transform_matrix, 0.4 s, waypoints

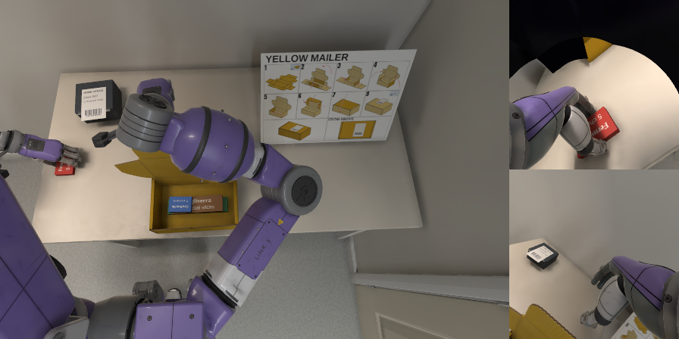R 498 -122 1132, 9 1 -100, 98 17 9, 57, tips 15 11 125, 21 82 126, 4 82 126, -12 83 122. L 511 273 815, 0 0 -100, 3 100 0, 50, tips 16 -15 124, 20 -80 125, 4 -80 125, -13 -79 122. Base. Camera 166 -308 1721, 32 -2 -95, -4 -100 1
right matrix: -0.171 0.981 0.087 0.498 0.985 0.171 0.013 -0.122 -0.002 0.088 -0.996 1.132; gripper: 0.057; thumb: 0.015 0.011 0.125; index: 0.021 0.082 0.126; middle: 0.004 0.082 0.126; ring: -0.012 0.083 0.122
left matrix: -0.999 0.034 0.004 0.511 0.034 0.999 0.002 0.273 -0.004 0.002 -1.000 0.815; gripper: 0.050; thumb: 0.016 -0.015 0.124; index: 0.020 -0.080 0.125; middle: 0.004 -0.080 0.125; ring: -0.013 -0.079 0.122
base: 0.000 0.000 0.000

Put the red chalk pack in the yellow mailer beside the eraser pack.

right matrix: -0.171 0.982 0.085 0.498 0.985 0.171 0.012 -0.122 -0.003 0.086 -0.996 1.132; index: 0.021 0.083 0.126
left matrix: -1.000 0.006 0.005 0.511 0.006 1.000 -0.002 0.271 -0.005 -0.002 -1.000 0.870; gripper: 0.035; thumb: 0.017 -0.050 0.114; index: 0.020 -0.060 0.122; middle: 0.005 -0.067 0.123; ring: -0.013 -0.075 0.121
